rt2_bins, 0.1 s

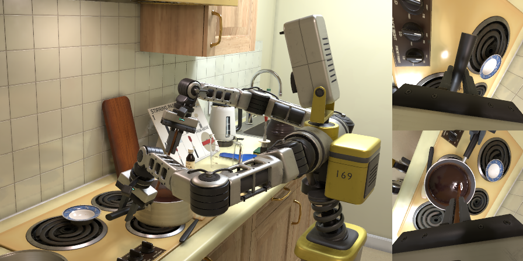R 473 172 235, 14 27 -95, 68 67 29, 9. L 465 402 93, 41 4 -91, 91 2 41, 23. Base. Camera -375 1341 673, 52 -81 -25, -83 -55 4

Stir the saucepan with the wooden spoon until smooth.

0 125 120 129 126 129 127 255 128 128 128 128 128 128 215 128 128 128
